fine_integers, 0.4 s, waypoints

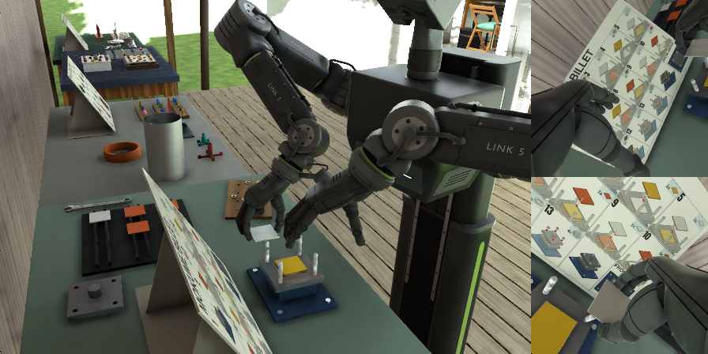R 423 -28 125, 0 0 -100, 98 -22 0, 47, tips 13 10 105, 20 70 106, 6 69 106, -8 35 51, -18 34 46. L 458 201 243, 0 0 -100, -77 64 0, 81, tips 13 10 103, 18 -89 104, 3 -90 105, -11 -90 102, -24 -88 86. Base. Camera 854 658 619, -49 -76 -42, -84 54 0
42271,-2814,12486,24508,19633,0,4726,1269,969,10450,1994,6976,10565,557,6935,10560,-838,3462,5117,-1823,3377,4589,45812,20094,24282,-13334,28443,-19,8060,1263,1034,10330,1773,-8905,10425,338,-8955,10524,-1054,-9011,10210,-2367,-8789,8573,0,0,0

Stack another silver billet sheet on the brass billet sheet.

38917,2107,11515,24425,19737,-49,3285,1270,1396,10434,1979,6880,10563,552,6725,10513,-853,3394,5192,-1794,3378,4578,45821,20022,24297,-13320,28406,-72,8060,1263,1034,10330,1774,-8905,10425,338,-8955,10524,-1054,-9011,10210,-2367,-8788,8573,21,39,3
